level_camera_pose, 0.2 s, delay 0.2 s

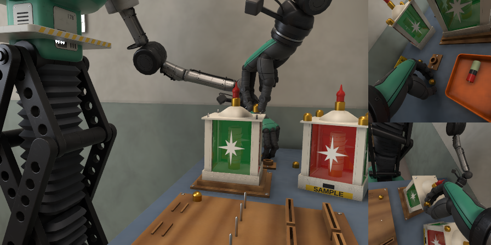R 151 41 609, -1 100 0, -43 0 90, 8, tips 15 34 124, 24 58 125, 6 58 125, -10 43 55, -22 42 51. L 235 211 883, 1 100 1, -52 0 86, 27, tips 15 -26 124, 23 -67 125, 7 -68 126, -10 -41 66, -21 -39 60. Base. Camera 1028, 0 13 99, 100 0 0
R538510402499600500457500590008t500500500i500500500m500500500r500500500l500500500 L559553471501600501448500586027t500500500i500500500m500500500r500500500l500500500 B500500500

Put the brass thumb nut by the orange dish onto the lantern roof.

R538510402499600500457500590000t502514496i498492497m500494497 L558553471501600501448500586011t500492500i500507500m500510500
